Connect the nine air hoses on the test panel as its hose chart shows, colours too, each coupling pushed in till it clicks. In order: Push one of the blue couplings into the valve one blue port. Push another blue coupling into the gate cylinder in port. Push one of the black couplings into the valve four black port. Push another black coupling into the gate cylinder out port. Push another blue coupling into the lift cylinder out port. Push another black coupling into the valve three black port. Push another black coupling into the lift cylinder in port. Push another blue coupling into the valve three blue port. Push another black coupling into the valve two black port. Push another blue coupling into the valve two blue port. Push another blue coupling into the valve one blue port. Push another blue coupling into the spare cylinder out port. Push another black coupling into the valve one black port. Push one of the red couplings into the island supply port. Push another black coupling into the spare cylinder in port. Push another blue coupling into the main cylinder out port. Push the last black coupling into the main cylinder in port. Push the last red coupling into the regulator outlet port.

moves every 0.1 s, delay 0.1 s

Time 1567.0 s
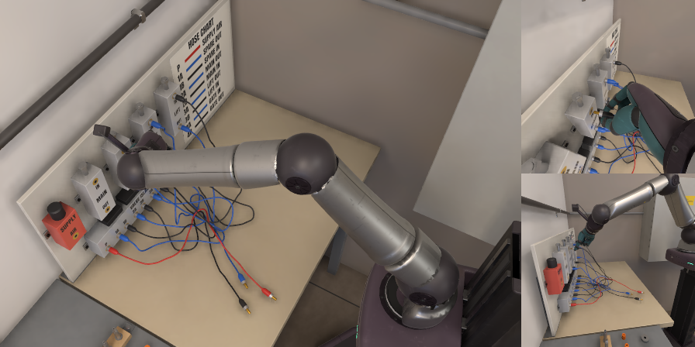C553 R427741445451582529551500586002t513535624i516559626m507545564r490543557l478541552e520667381

R500499501
hold
hold
hold
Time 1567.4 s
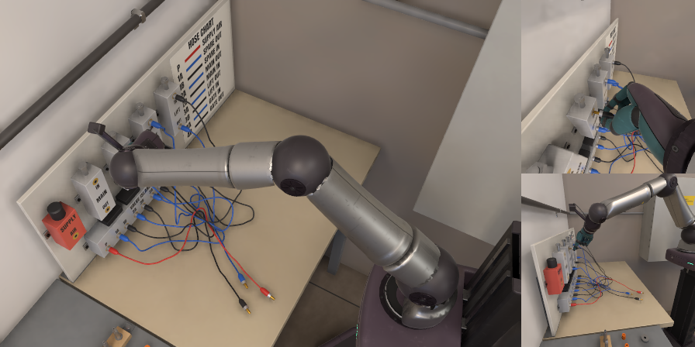C553 R427741445452583530553500585002t513535624i516559626m507545564r490543557l478541552e518669382

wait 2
R501499501
R500499502
R499499502
R499499502
R498499502
hold
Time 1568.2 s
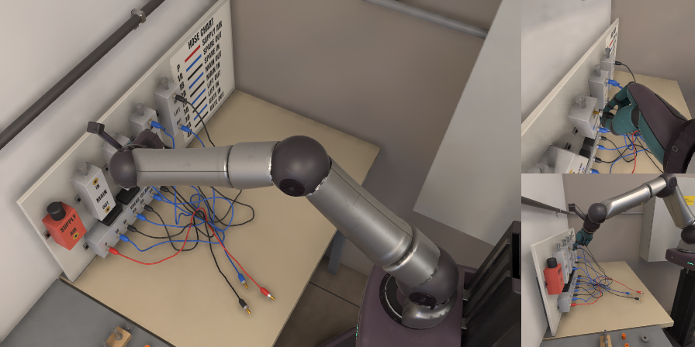C553 R426741445452583530553500585002t513535624i516559626m507545564r490543557l478541552e518669382

hold
hold
hold
hold
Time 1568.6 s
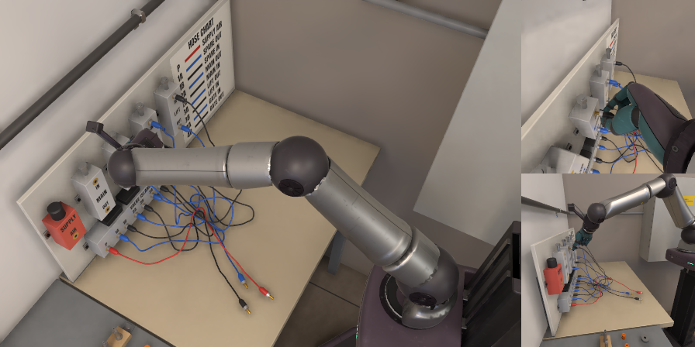C553 R426741446452583530553500585002t513535624i516559626m507545564r490543557l478541552e517670382

Rt503510497i502490497
R500499501t503512497i502488496l500500499
R499500501500501500500t504514496i503486495m500500499r500500499
Rt504516495i503484494
R499500501501502501500t504517494i503482493
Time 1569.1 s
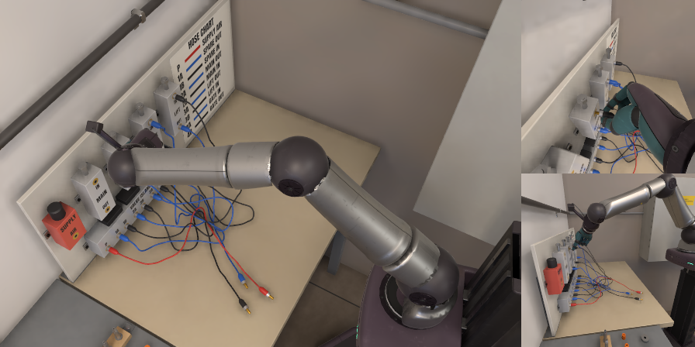C553 R425741446453583530553500585002t513535624i516559626m507545564r490543557l478541551e517670382

Rt504519493i502480492
R498499501501502501500t505520493i503479492
R499500501500502501500
R498500501500503501500
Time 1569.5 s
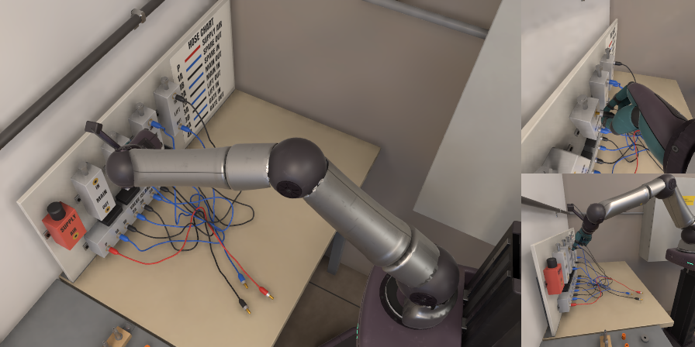C553 R425741446453582531555500584001t512536624i517559626m507545563r490543556l478541551e516671382

hold
R496500498501502501500t508515494i494478490
R495500498
R495500498500501501500t511513495
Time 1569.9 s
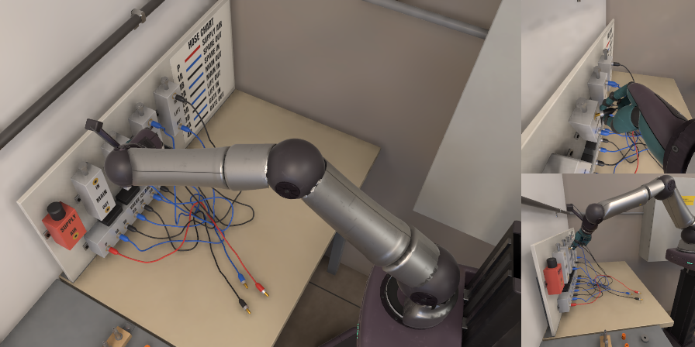C553 R425741447453582533558500582000t510541622i524558627m507545563r490543556l478541551e516672382

Rt514515494i500479491
R497500500
R497500501
R497500502
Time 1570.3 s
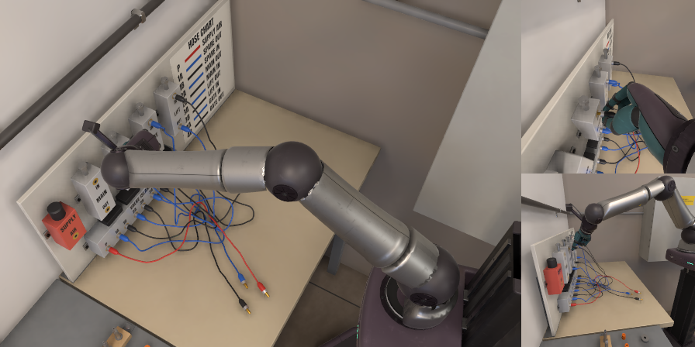C553 R424741446453582534558500581000t512537624i518559626m507545563r490543556l478541551e515673382

Rt510520493
hold
hold
hold
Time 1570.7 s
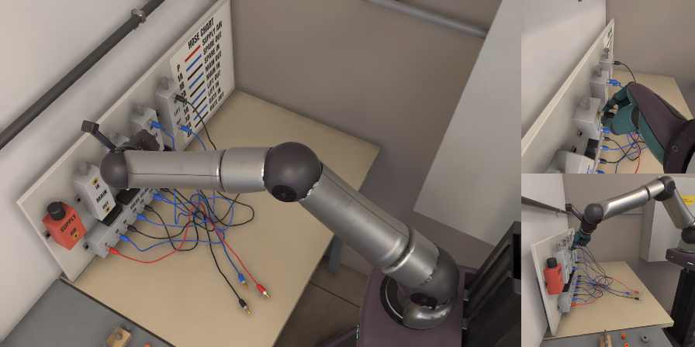C553 R424741446453582534558500581000t513536624i518558626m507545563r490543556l478541551e514673382

hold
R500500501t510518494i501481493
R502500500501500502500t505508498i500492498
R505501498503501508500t500499500i501501500
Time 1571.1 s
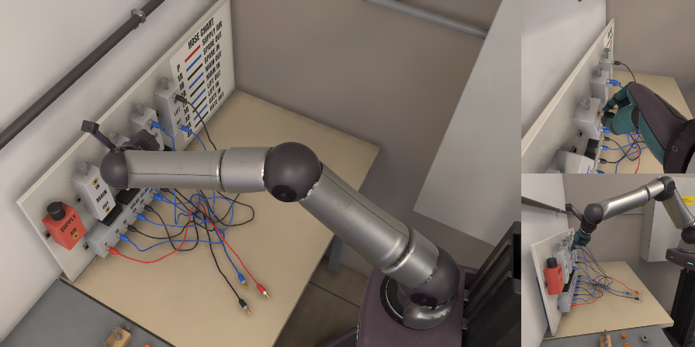C553 R424741446453582534558500581001t513536624i517558626m507545563r490543556l478541551e514673382

R510502497505501516500t500498500i501502500
R513503495506502522500t500496500i501504500
R516504494506502525500t500496500
R516505493506502526500i500503500e509485474
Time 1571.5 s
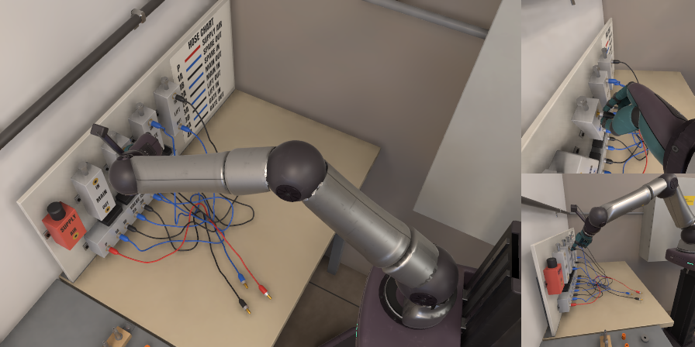C553 R425741446444574537559504581005t513533624i517561626m507545563r490543556l478541551e517669380

R515506494507502526500t501499500i499501499m500499505r500499504l501498502
R513505494507502526500i498500499m500499506l501498505
R510504496507502525500m499500506r500497504l501498505
R507502497504502519500t501500500m499500503r500499505
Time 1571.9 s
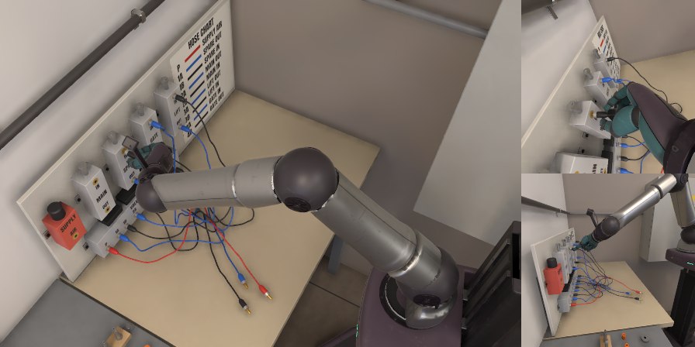C553 R428742444427553543558514580008t514531624i516564626m507544567r490542559l479540553e519665371

Rm500500502r500499505l500500502
R503500500t501500500m500500502r500500504l500500502
Rm500500502
Rm500500502r500500501l500500502
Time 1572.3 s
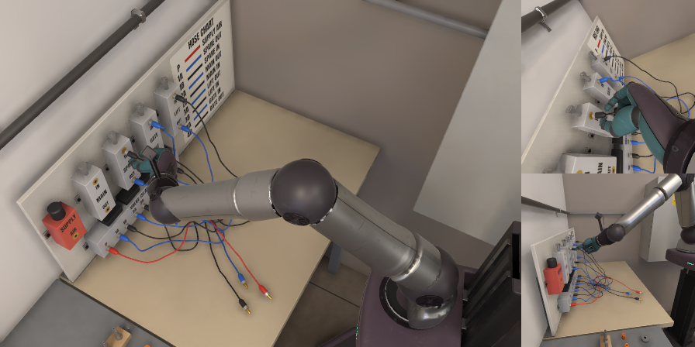C553 R429742443420539546556521580008t514531624i516564626m506544570r490540565l479539557e519665367

Rm500500502
Rt500505500i500495500m500500503
R501500500
R501501500501500500500i500494500
Rt500504500i500494500
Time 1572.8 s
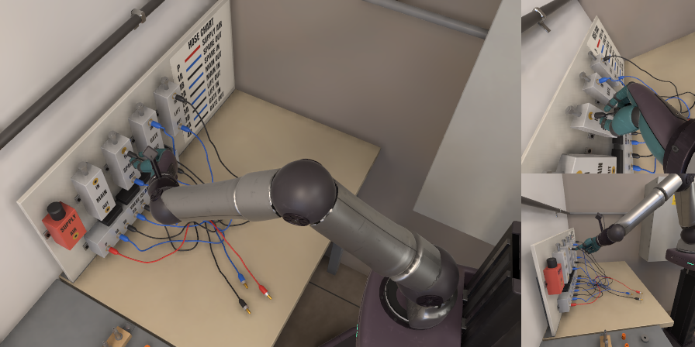C553 R429742443420539546556521580003t515534624i516560626m506543574r490540566l478539559e519666367

Rt500504500i501494500
R501500501t500502500i500498500
Rt501506498i502493497m500500499
Rt501512495i502486494m500500497r500500497l501501498
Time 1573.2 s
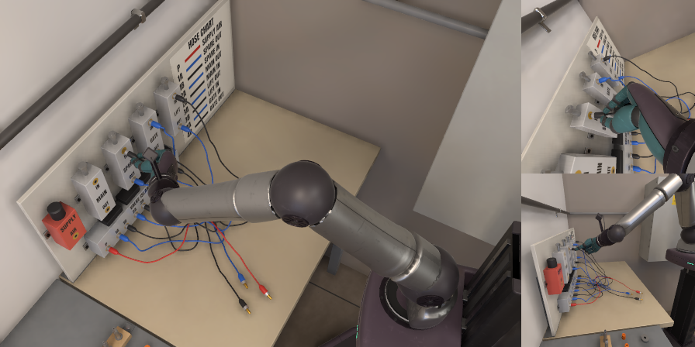C553 R429743443420538546556520580000t515536625i516556626m506544574r490540566l478539559e518666366

Rt502518493i503481492
R500499501t501511497i502487496m500500497r500500497l501501497
R499498502t501507499i502492498m500500497r500500497
R497498502t501507498m500500497r500501498l500500498
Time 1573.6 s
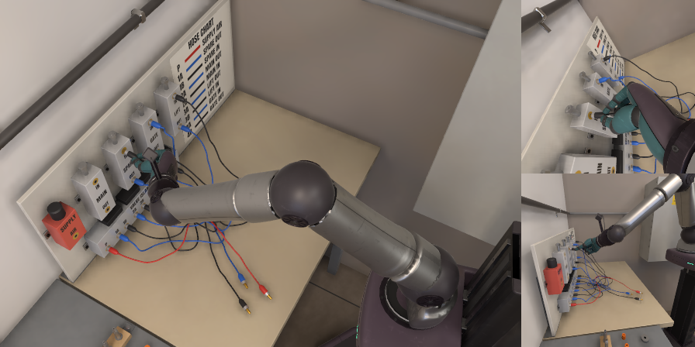C553 R429743443420538546556520580000t515537624i516555626m506544571r490540563l479540556e518666366

R496498503i501491497
R494497504
R493497505
R491497505
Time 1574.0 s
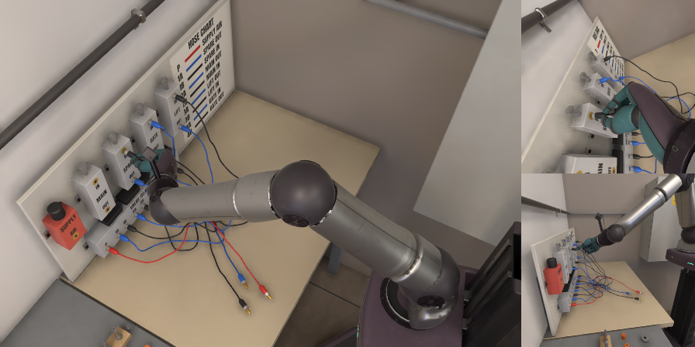C553 R429742443420539547557520580000t514537624i516555626m506544568r490541561l479540555e518666367

R490498505
R488499505
R488499505
R488500505
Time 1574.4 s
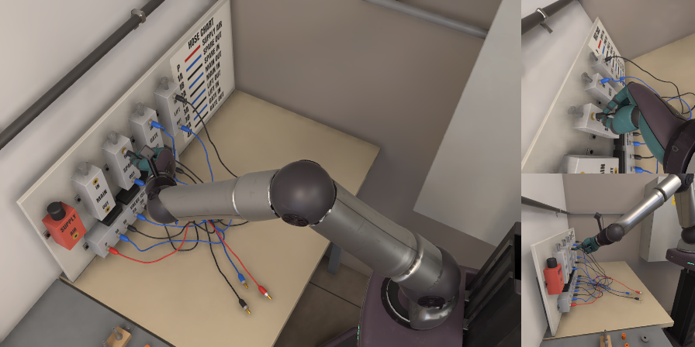C553 R428742444421539547557520580000t512537624i516556626m506544568r490541561l479540555e518667367

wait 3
R490500504
hold
R489499505
hold
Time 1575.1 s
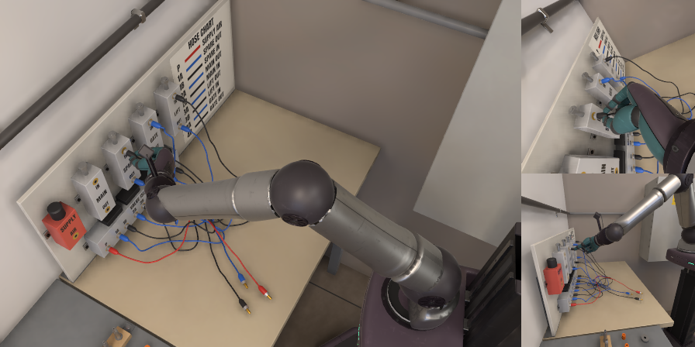C553 R428742444421539547557520580000t511538623i516557626m506544568r490541561l479540555e517667368

hold
hold
hold
hold
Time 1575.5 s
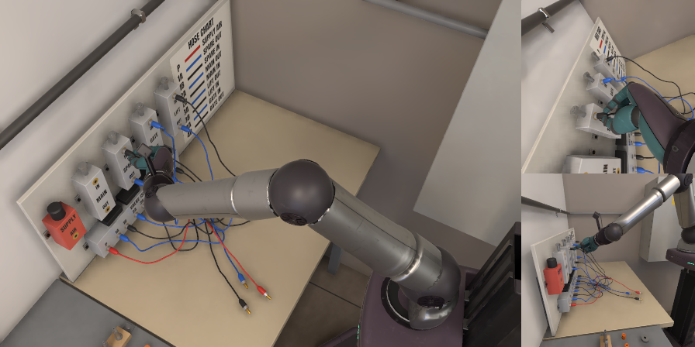C553 R427741445421539547557520580000t511538623i516557626m506544568r490541561l479540555e517667368

hold
R497500502t504506499i502490497
R501500501t502503500i501496499
R503500500t500499500i500501500
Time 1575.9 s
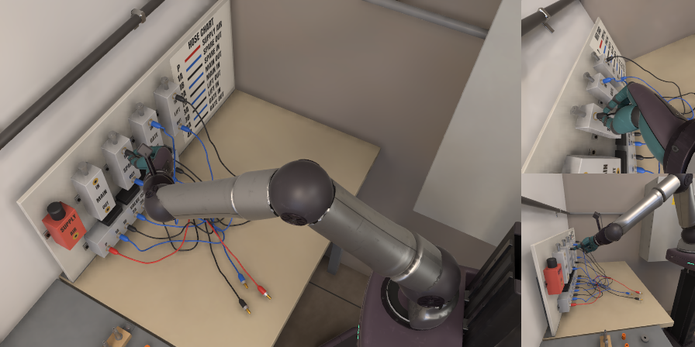C553 R427741445421539547557520580000t511537624i516557626m506544568r490541561l479540555e517667368

R504499499501500499500t500497500i499503500
R510494493509499493500t500495500i499505500
R519489485516498487500t502490500i499511499m500500502r500500502l500500502
R533485473515493486500t503492500i499508499
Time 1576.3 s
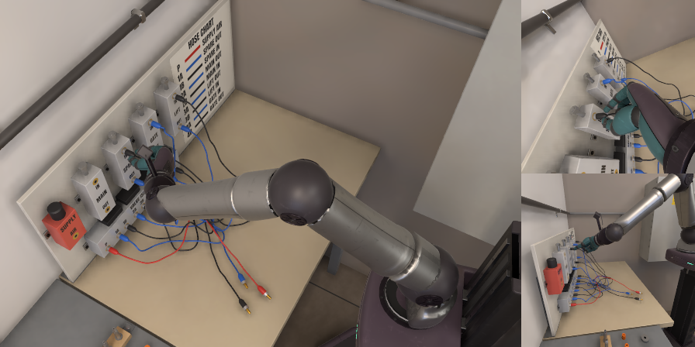C553 R428741444421539548557515581004t511533624i515561626m506544569r490541561l479540555e518666367

R546484465509489488500t503496500i500504499m500500502r500500502
R553489461502484490500m500500502r500500502l500500502
R555496460498480491500i500499500m500500502r500500502
R551503462497477492500m500500502r500500502
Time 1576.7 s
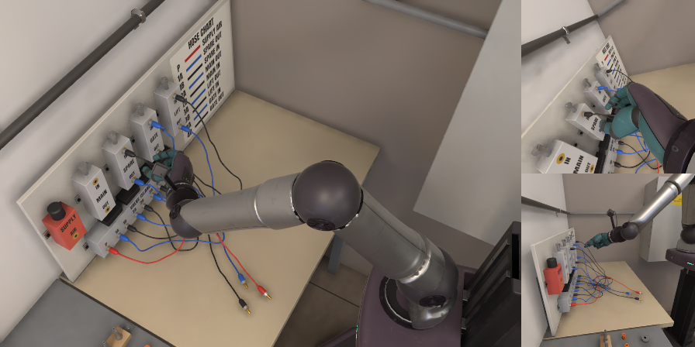C553 R441737433421545543548499588013t514528624i515567625m507544571r490541564l478540558e527658361

R546509464497475493500t501500500m500500502l500500501
R542513467497474494500m500500502r500499501
R538515470498474494500
R535517472498473495500l501499501
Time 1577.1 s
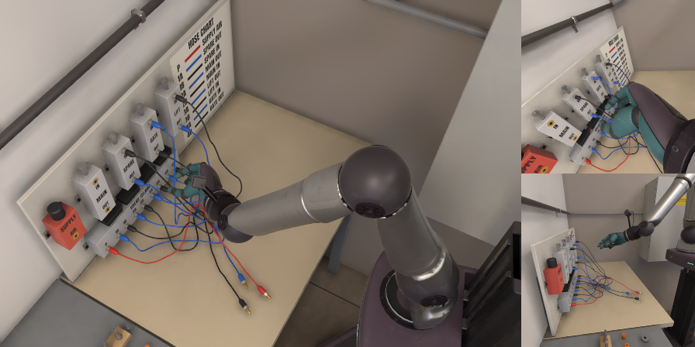C553 R455739422417551520523499597012t515528624i515566625m507543574r490540566l478540559e542649360

R533518474499473495500
R530519476499473496500
R528519477500473496500
R526520478500473497500
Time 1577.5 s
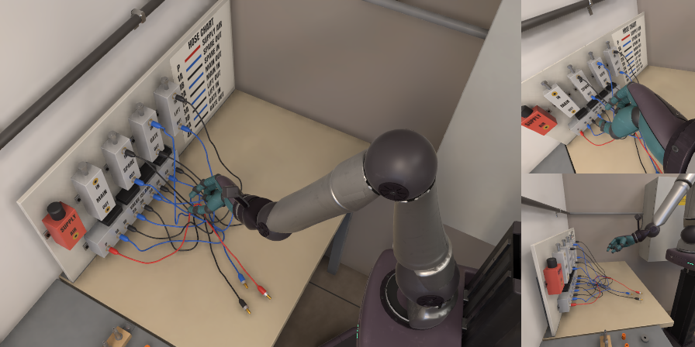C553 R465745413417556497496499600012t515528624i515566625m507543574r490540566l479539560e551645365

R524521480500473497500
R523522481500473497500
R521522482500472497500
R520522483501472497500
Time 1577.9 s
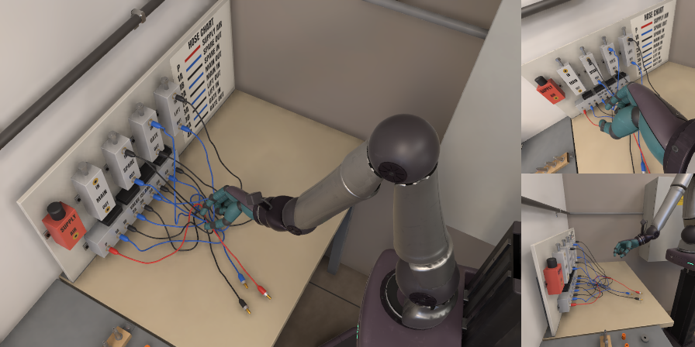C553 R472752407423559475468499595012t515528624i515566625m507543574r490540566l479539560e553645372

R518522485501472498500
R518524486501472498500
R517524488501473498500e482514530
R516525489501473497500
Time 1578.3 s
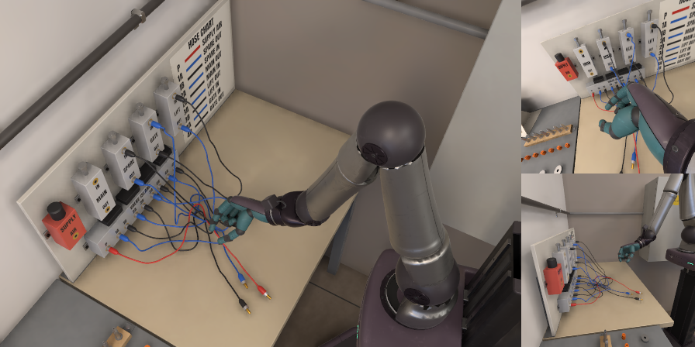C553 R478759401435561455442499582012t515528624i515566625m507543574r490540566l479539560e550647380

R514525491501473497500
R513525492502473498500
R512525494502473498500
R511526496503473498500
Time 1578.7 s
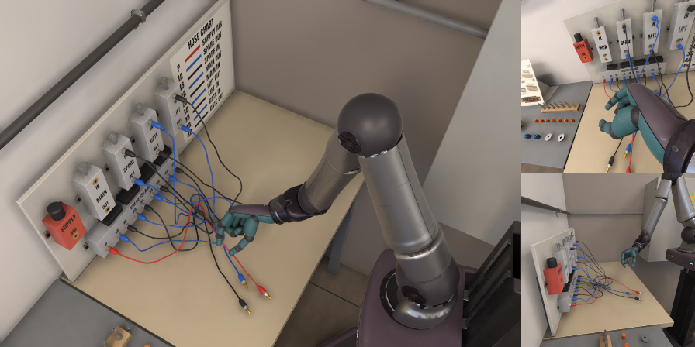C553 R482767398452564440422500562012t515528624i515566625m507543574r490540566l479539560e544652389

R510527497503473498500
R509527498503473498500
R508528499504473498500
R506528500504474499500
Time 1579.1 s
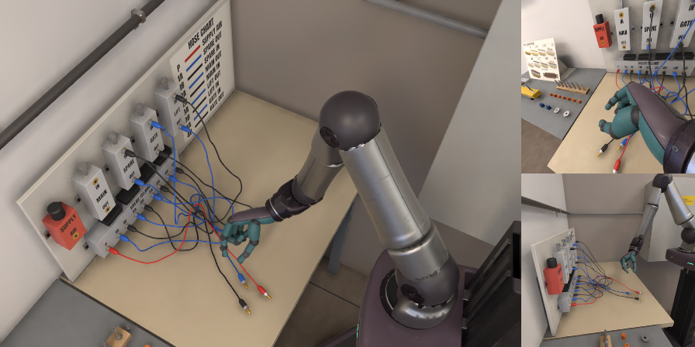C553 R486775397472566431407500538012t515528624i515566625m507543574r490540566l479539560e538659398

R505528501505474499500
R505528503505474499500
R504529504505474499500
R503529505505474500500
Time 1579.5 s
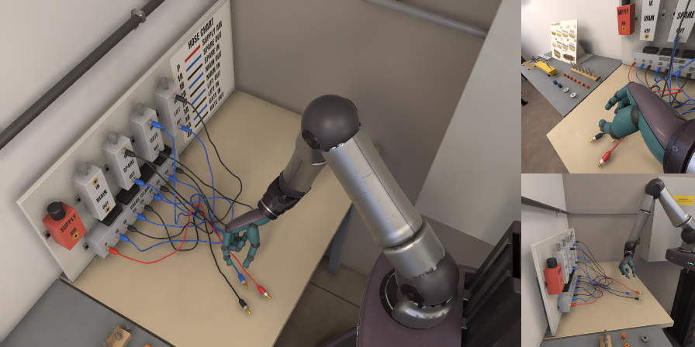C553 R488784397492570429401500511012t515528624i515566625m507543574r490540566l479539560e531667403

R502529505506474500500
R501529506506474501500
R500530506506474501500
R499529507506476501500
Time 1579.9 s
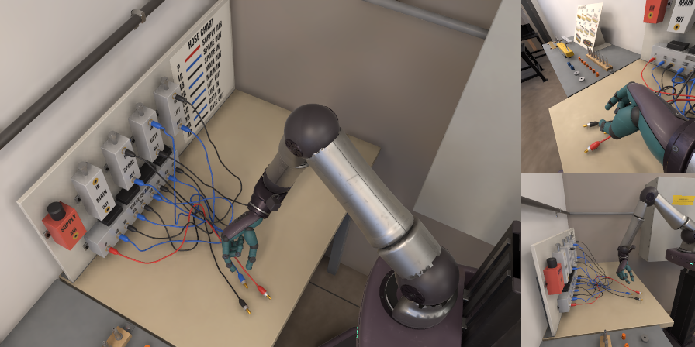C553 R489793399511574434401500483012t515528624i515566625m507543574r490540566l479539560e525676407

R498529507506478501500
R498526507505483501500
R498523505503487501500
R499516503502492501500
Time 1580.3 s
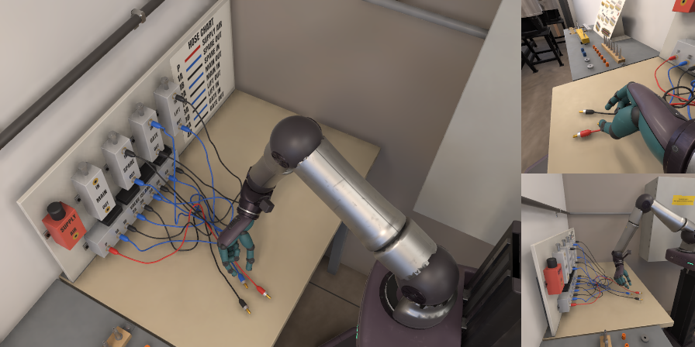C553 R488802401524578442408500461012t515528624i515566625m507543574r490540566l479539560e518685408

hold
hold
hold
hold
R501504494500501500500
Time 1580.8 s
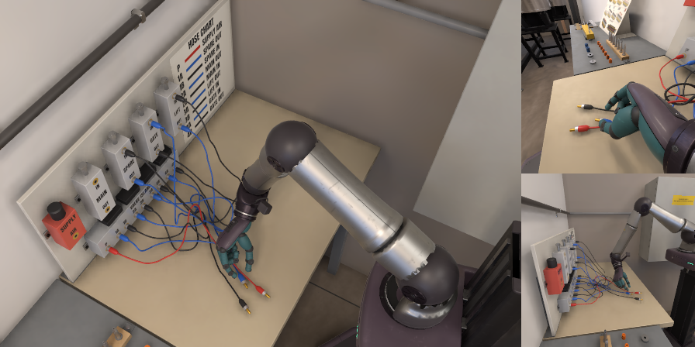C553 R488806402527579445410500457012t515528624i515566625m507543574r490540566l479539560e516690409

R503510488
R504516483500502500500
R504519483
R503518486500502500500
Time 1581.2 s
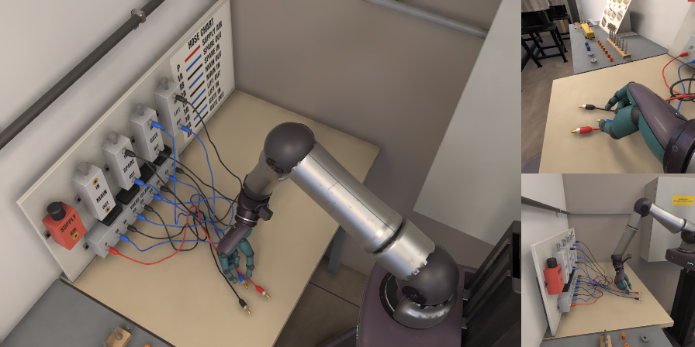C553 R489809399526579444409500458012t515528624i515566625m507543574r490540566l479539560e516691408

R502516491
R502513495
R502510498
R504507501
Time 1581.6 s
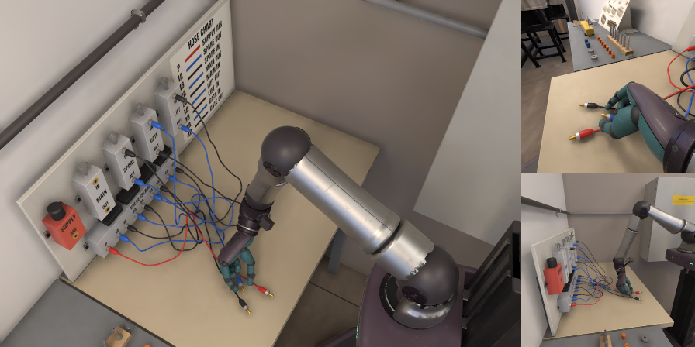C553 R489814396526579444409500459012t515528624i515566625m507543574r490540566l479539560e514694409

R506504504
R507501508
R506500511i500499500
R502500512t500504500i500494499m500500499r500500499l500500499
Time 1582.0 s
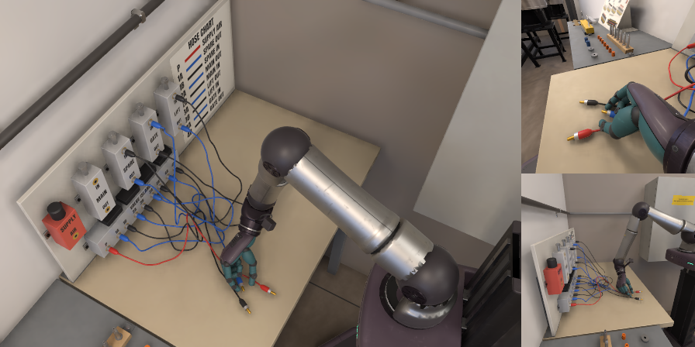C553 R491815397525579444409500459012t515528624i515566625m507543574r490540566l479539560e514695410

R497500512t500508498i501490497m500500497r500500497l500500497
R494500509t500509498i501490497l501500497
R492500507t499496501i499505501m499500502r500500501l500500501
R494500504i499508502m499500502l500500502
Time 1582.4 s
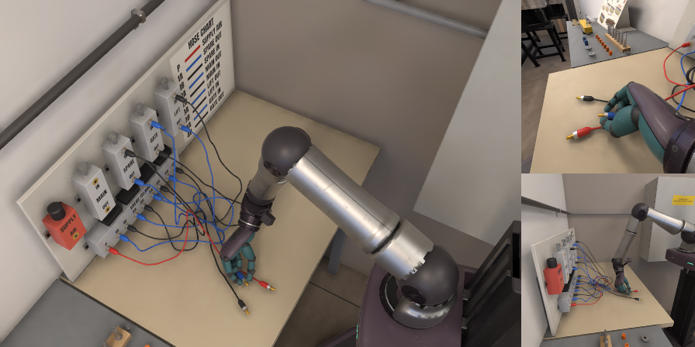C553 R490815401525579444409500459003t515533623i516559623m507543571r490540563l479539557e515696411

Rt500493502i499508502m500500502
R499500501t499494501i500503501
hold
Ri499502500
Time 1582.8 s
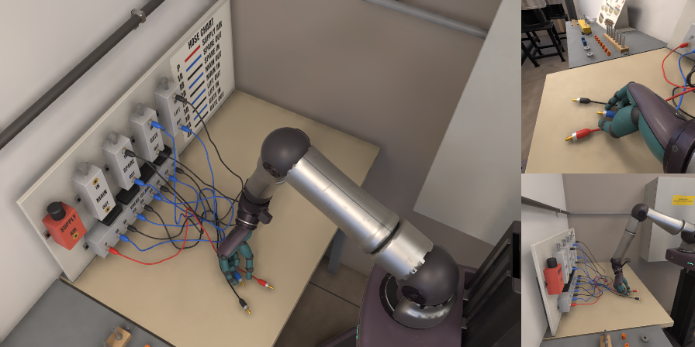C553 R488815402526579444409500459012t516527625i516565626m506543574r490540566l479539559e514697411

hold
Rt498498500
hold
Rt498499500
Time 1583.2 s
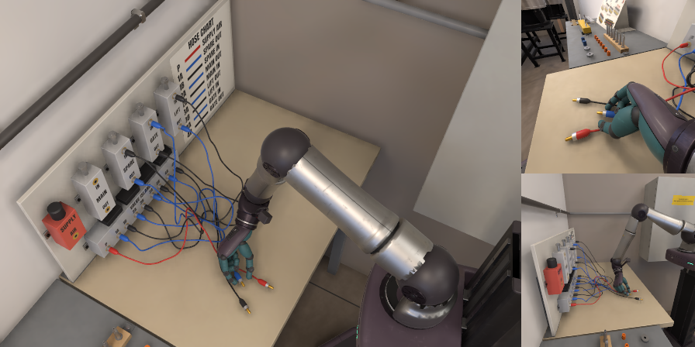C553 R488815402526579444409500459013t516527624i515566625m507543574r490540566l479539559e514697411

R498500499500498501500
R495500499500495500500
R493500501500493500500t497500500
R494500503501491500500
